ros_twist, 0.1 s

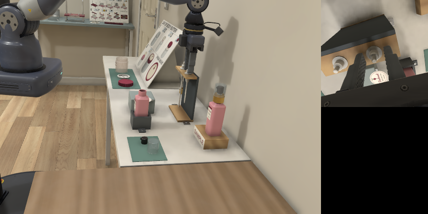R 672 -76 192, 0 0 -100, 18 -98 0, 31. Base. Camera 533 -1089 464, 5 92 -39, 100 -1 9

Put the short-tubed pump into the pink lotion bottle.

twist: {linear: {x: -0.002, y: 0.004, z: -0.001}, angular: {x: 0.00, y: 0.00, z: 0.00}}
gripper: {position: 0.002}
cmd_vel: {linear: {x: 0.000, y: 0.000}, angular: {z: 0.00}}
